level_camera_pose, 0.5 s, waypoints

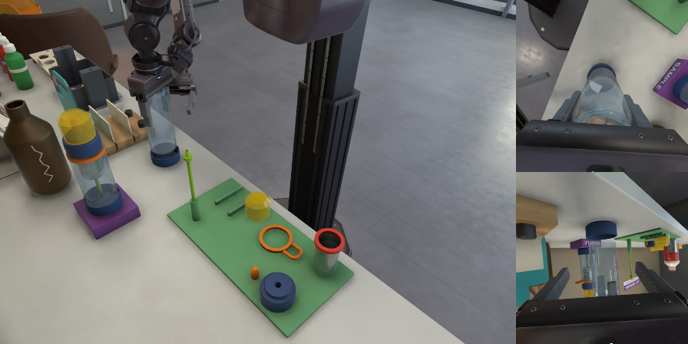R -250 549 921, -5 34 -94, 100 0 -5, 110. L -253 505 819, 0 100 0, -40 0 -91, 69. Base. Camera 1454, 1 65 76, 100 -1 0
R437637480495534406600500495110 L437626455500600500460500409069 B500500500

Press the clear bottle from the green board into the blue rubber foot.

L437634455500600500460500409059
